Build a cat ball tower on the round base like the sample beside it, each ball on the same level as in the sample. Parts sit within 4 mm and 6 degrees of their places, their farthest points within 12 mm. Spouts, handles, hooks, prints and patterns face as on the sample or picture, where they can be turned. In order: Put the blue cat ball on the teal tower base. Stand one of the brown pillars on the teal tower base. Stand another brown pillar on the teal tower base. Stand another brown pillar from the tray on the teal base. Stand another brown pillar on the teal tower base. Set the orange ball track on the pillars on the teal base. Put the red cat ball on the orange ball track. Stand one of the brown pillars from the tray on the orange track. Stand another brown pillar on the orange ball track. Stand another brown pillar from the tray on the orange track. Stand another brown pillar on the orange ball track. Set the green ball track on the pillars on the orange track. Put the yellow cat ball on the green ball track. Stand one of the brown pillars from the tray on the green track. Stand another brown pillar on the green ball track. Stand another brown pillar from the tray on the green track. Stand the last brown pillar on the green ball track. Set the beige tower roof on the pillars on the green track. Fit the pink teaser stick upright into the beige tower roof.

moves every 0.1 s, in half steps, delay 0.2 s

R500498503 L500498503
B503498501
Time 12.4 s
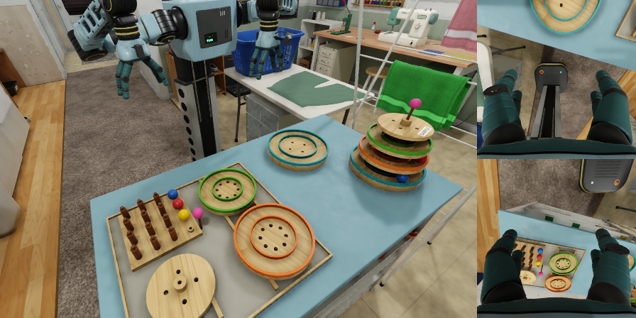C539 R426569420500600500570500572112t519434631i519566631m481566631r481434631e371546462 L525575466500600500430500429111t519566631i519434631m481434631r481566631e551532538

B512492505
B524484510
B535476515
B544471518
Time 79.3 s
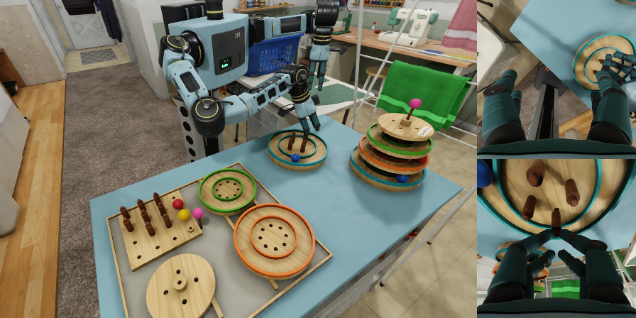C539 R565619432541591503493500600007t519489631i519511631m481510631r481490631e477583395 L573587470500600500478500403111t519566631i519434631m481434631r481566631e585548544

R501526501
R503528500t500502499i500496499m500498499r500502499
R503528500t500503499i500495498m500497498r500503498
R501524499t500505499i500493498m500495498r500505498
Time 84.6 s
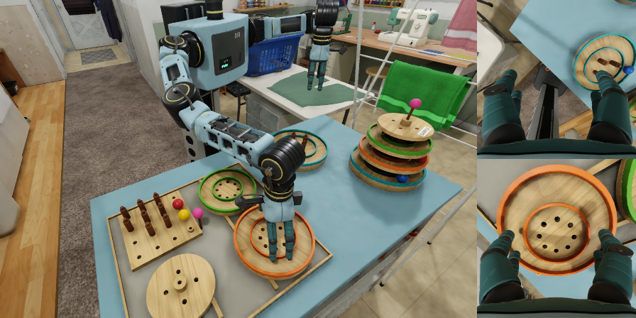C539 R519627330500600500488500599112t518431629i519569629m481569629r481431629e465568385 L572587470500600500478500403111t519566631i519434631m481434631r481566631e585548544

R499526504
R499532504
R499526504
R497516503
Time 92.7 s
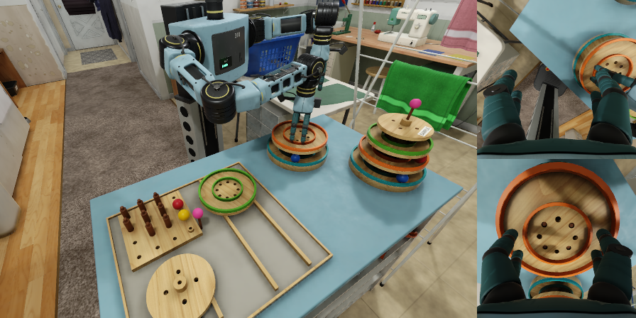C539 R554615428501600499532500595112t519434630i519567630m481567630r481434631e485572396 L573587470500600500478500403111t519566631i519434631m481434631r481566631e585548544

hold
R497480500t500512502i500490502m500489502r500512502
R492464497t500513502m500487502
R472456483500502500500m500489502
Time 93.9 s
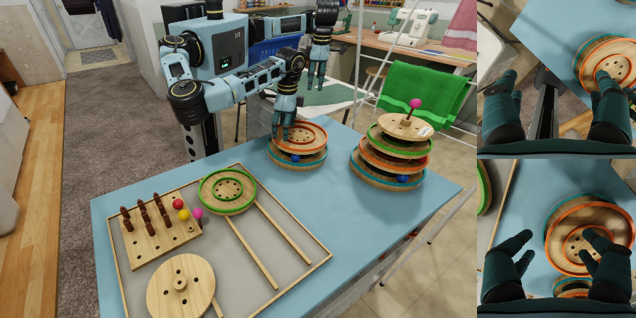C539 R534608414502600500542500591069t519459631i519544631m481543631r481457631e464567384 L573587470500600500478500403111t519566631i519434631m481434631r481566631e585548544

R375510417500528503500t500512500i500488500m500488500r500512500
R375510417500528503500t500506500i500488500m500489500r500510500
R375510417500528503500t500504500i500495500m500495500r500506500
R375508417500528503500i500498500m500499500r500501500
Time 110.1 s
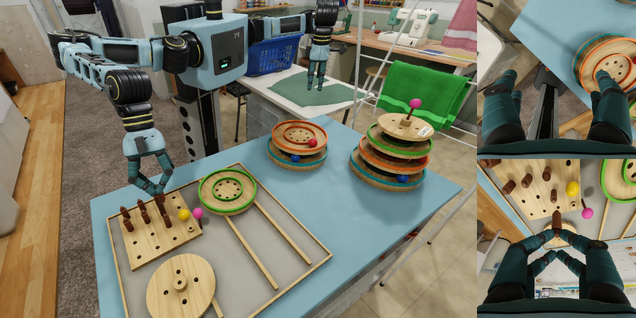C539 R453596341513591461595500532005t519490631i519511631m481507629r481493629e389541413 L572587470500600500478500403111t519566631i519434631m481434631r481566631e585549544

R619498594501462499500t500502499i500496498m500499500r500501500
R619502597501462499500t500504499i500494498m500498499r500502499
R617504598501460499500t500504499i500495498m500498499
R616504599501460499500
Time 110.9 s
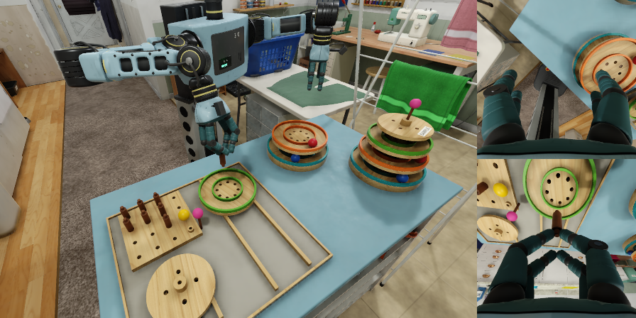C539 R492593371527591470574501568006t519490631i519512631m481507629r481493629e401548397 L572587470500600500478500403111t519566631i519434631m481434631r481566631e585548544

R609504604500462500500t500501500m500502501r500498501
R607504605500462500500t500502499i500496499m500500501r500500501e628552448
R606504606500464500500t500505499i500493498m500496499r500504499
R603504609501464499500t500505498m500495498r500505498
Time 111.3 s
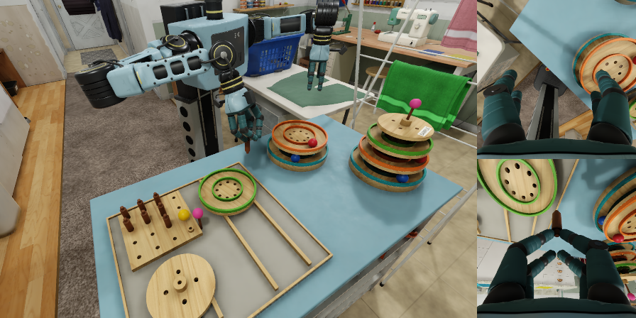C539 R510594387533591477557500582006t519489631i519512631m481509630r481491630e417557387 L572587470500600500478500403111t519566631i519434631m481434631r481566631e585548544

R601504611501466499500i500494498m500497499r500503499
R599506611500466497500t500503499i500495498m500500499r500501500
R594510606500470497500t500502499i500496498m500501500r500499500
R587512599499472499500t500501500i500497499m500502501
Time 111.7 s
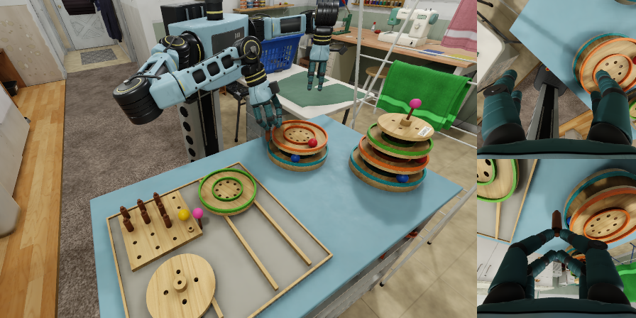C539 R527595405537592484539500592005t519490631i519512631m481507629r481493629e440564381 L573587470500600500478500403111t519566631i519434631m481434631r481566631e585549544

R576514588500478500500r500498501
R564516577500482500500
R548522562501488499500i500498499m500501500
R537524547r500499500
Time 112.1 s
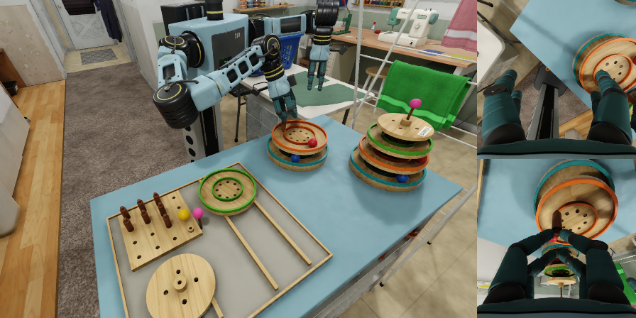C539 R542597421539592490524501597006t519490631i519512631m481509630r481492630e462568384 L573587470500600500478500403111t519566631i519434631m481434631r481566631e585549544

R522524529m500501500r500499500
R511522514
R503516506t500501499
hold
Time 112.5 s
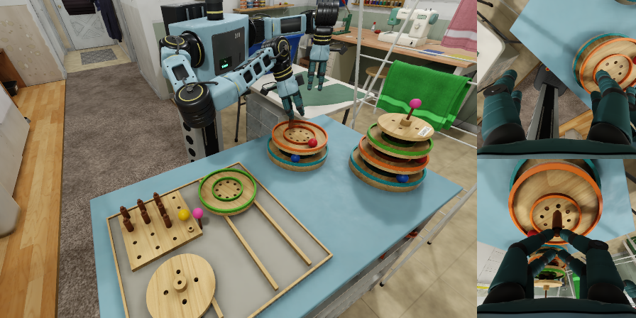C539 R550601430540591492519500598007t519490631i519512631m481510630r481491630e471570387 L573587470500600500478500403111t519566631i519434631m481434631r481566631e585549544

hold
hold
Rt500504499i500494499m500497499r500503499
Ri500493497m500495498r500505498
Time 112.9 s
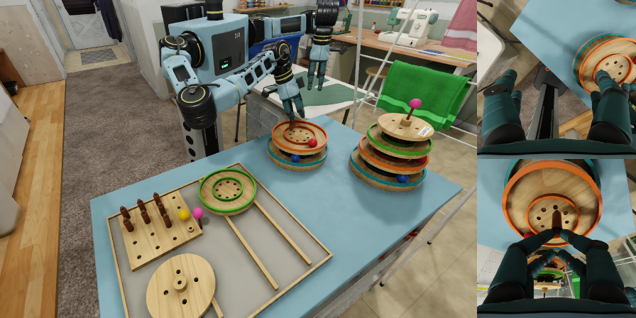C539 R550603431540591492519500598007t519489631i519512631m481510630r481490630e471571388 L573587470500600500478500403111t519566631i519434631m481434631r481566631e585549544

Rt500505498
Rt500504499i500494498m500498499r500502499
R497500500t500503499i500496499m500500501r500499500
Rt500502499i500497499m500501500
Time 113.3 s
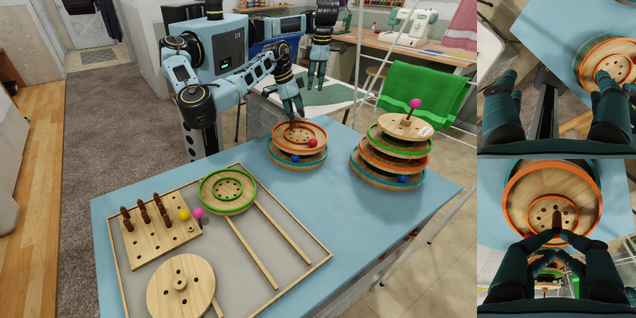C539 R550603431540591492519500598005t519490631i519511631m481507629r481493629e471571388 L573587470500600500478500403111t519566631i519434631m481434631r481566631e585549544

Ri500497499
Rt500501499m500502500r500499500
R497498500t500501500i500498499m500502501r500498501
Rt500502500i500496499m500500501r500500501
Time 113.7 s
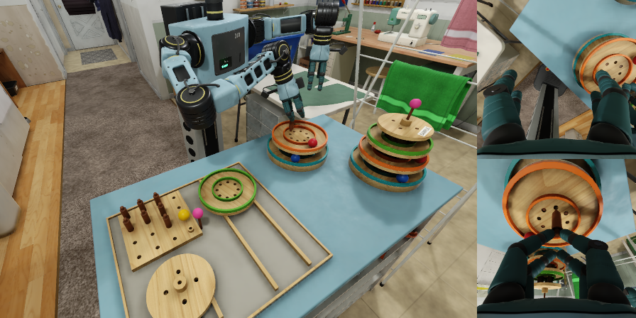C539 R550603431540591492519500598006t519490631i519512631m481508629r481492630e471571388 L573587470500600500478500403111t519566631i519434631m481434631r481566631e585549544

Rt500504499i500493498m500497499r500503499
R499504501
R499512501i500495498m500498499r500502499
R499518501t500503499i500496499m500501500r500499500
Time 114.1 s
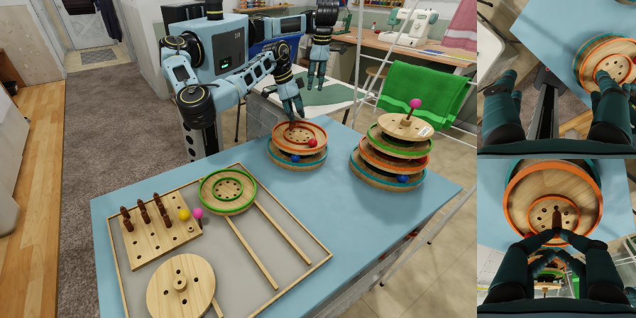C539 R550603431540591492519500598006t519490631i519511631m481508630r481492630e471571387 L573587470500600500478500403111t519566631i519434631m481434631r481566631e585549544

R497520500t500502499i500497499
R497520500r500499501
R501520499i500497499m500501501r500499501
R503522497i500498499
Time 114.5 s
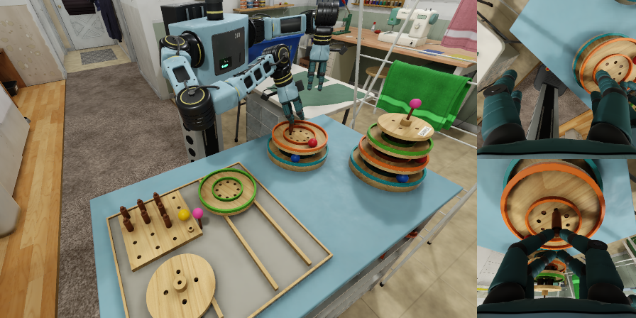C539 R550606430540591492519500598006t519490631i519512631m481508630r481492630e471572388 L573587470500600500478500403111t519566631i519434631m481434631r481566631e585549544

R504524499t500501500m500501501r500499500
R504526499r500499500
R503526500m500501500
R501524499
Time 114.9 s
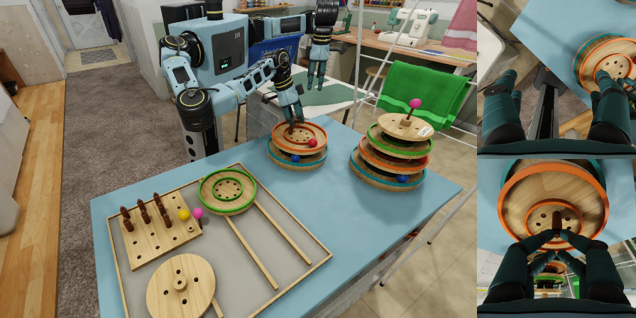C539 R551609430540591492519500598006t519490631i519512631m481509631r481491630e470574388 L572587471500600500478500403111t519566631i519434631m481434631r481566631e585549544

R500522500
Rt500502500i500497500m500499500r500501500
Rt500503499i500494499m500497499r500503499
R500514500t500504499i500493498m500495498r500505498
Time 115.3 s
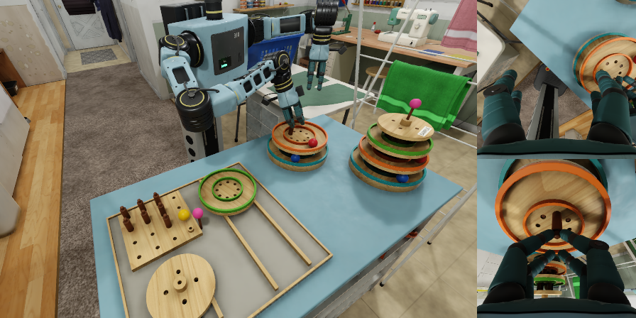C539 R551610430540591492519500598006t518490631i519512630m481510631r481490630e470574388 L572587471500600500478500403111t519566631i519434631m481434631r481566631e585549544

R496500501
R493494501t501505499i500492498
Rm500497499r500503499
R496494501t500504499i500493498m500498499r500502499
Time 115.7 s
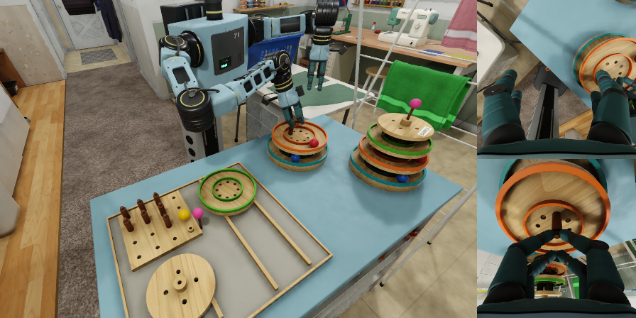C539 R550609430539592492519500598006t518490630i519512630m481507629r481493629e470574388 L573587470500600500478500403111t519566631i519434631m481434631r481566631e585549544

R496496501t500503499i500494498m500499500r500501500
Rt500502499i500495498m500501500r500499500
Ri500496499
Rt500501499i500497499m500501500r500499500
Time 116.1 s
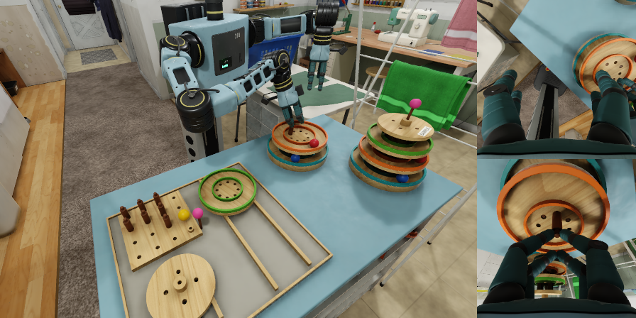C539 R550609430540591492519500598006t518490631i519512631m481507630r481493630e470574388 L573587470500600500478500403111t519566631i519434631m481434631r481566631e585549544

R499496501t500501500i500499500m500499500r500501500
R499490501t500499500i500501500m500501500r500499500
R497474500t500497500i500503500m500503500r500497500
R493458496t500495500i500505500m500505500r500495500
R481450480500502500500t500492500i500507500m500508501r500492501e485472487
R462454458500506500500t500494500i500504500m500508501r500492501
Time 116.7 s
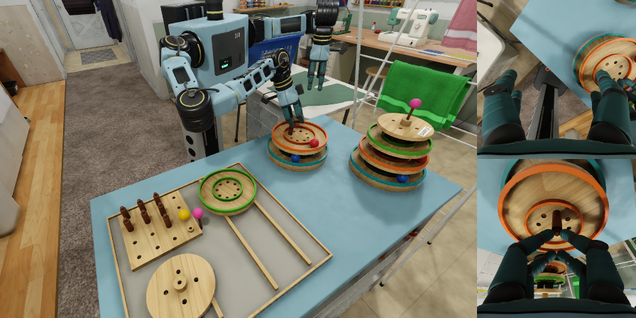C539 R550608430540591492519500598009t519489631i519513631m481509630r481492630e470573388 L573587470500600500478500403111t519566631i519434631m481434631r481566631e585549544

R439466431500514500500
R419478411500522500500r500496501
R405490399500530500500
R398498395499534501500
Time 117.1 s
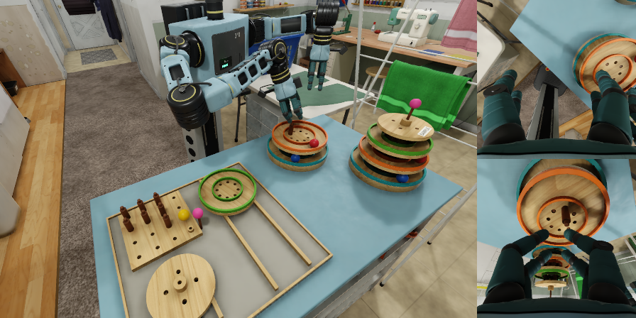C539 R546600425540591491522500598021t519481631i519519631m481516631r481484630e465569385 L573587470500600500478500403111t519566631i519434631m481434631r481566631e585548544

R394506394499536501500
R394510394499538501500m500501500
R391514396499540501500
R390514398501540501500
